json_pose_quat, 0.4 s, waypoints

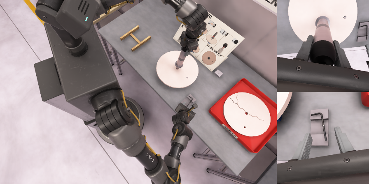R 499 -281 83, 62 31 -72, 45 -89 0, 50. L 581 3 282, 0 0 -100, -7 -100 0, 41. Base. Camera 124 -399 1086, 11 33 -94, 91 -41 -3
{"right": {"position": [0.499, -0.281, 0.083], "rotation": [0.088, -0.902, -0.214, -0.365], "gripper": 0.050}, "left": {"position": [0.581, 0.003, 0.282], "rotation": [0.002, -0.999, 0.036, 0.000], "gripper": 0.041}, "base": [0.000, 0.000, 0.000]}

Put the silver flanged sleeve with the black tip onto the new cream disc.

{"left": {"position": [0.580, 0.002, 0.237], "rotation": [0.000, -0.999, 0.036, 0.000], "gripper": 0.031}}
